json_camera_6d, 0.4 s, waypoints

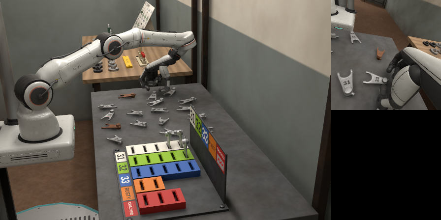R -55 -89 1907, -8 98 15, -94 -13 32, 27, tips 24 33 155, 23 100 156, 8 62 106, -14 57 94, -30 56 84. Base. Camera 665, -2 -92 -38
{"arm": {"position": [-0.055, -0.089, 1.907], "rotation": [-0.334, 0.120, -0.935, -0.939, -0.125, 0.320], "gripper": 0.027, "thumb": [0.024, 0.033, 0.155], "index": [0.023, 0.100, 0.156], "middle": [0.008, 0.062, 0.106], "ring": [-0.014, 0.057, 0.094], "little": [-0.030, 0.056, 0.084]}, "base": [0.000, 0.000, 0.000]}

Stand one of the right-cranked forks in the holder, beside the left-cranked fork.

{"arm": {"position": [-0.056, -0.065, 1.908], "rotation": [-0.336, 0.123, -0.934, -0.938, -0.131, 0.321], "gripper": 0.016, "thumb": [0.024, 0.040, 0.154], "index": [0.024, 0.093, 0.156], "middle": [0.008, 0.062, 0.105], "ring": [-0.014, 0.058, 0.094], "little": [-0.030, 0.056, 0.084]}, "base": [0.000, 0.000, 0.000]}
